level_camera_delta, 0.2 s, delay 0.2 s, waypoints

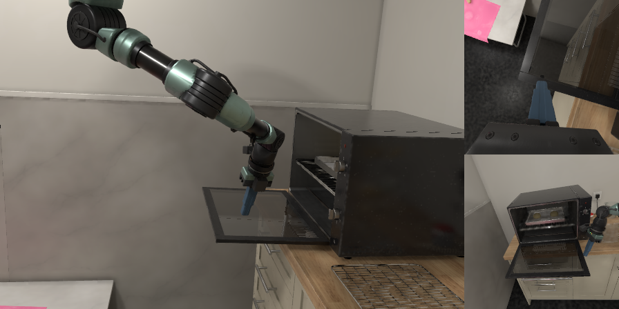R 61 435 1215, -19 93 31, 94 7 34, 0. Camera 1465, 1 22 98, 100 -5 0

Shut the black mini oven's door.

R515540475513513500501
